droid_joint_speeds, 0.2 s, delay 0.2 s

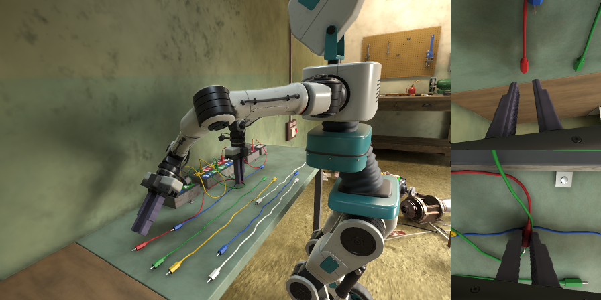R joints 85 -2 -106 76 -91 74 86, 435 65 17, 0 0 -100, -13 -99 0, 13. L joints 94 59 -125 88 -125 84 -50, 462 583 58, 0 70 -71, -100 0 0, 22. Torso joints 330. Base. Camera -111 942 450, 55 -79 -27, -83 -56 -7

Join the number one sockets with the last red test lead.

[0.06, 0.02, 0.03, 0.12, 0.01, 0.05, 0.05, 1.00, 0.00, 0.00, 0.00, 0.01, 0.00, 0.00, 0.00, 0.83, 0.000, 0.000, 0.000, 0.00]
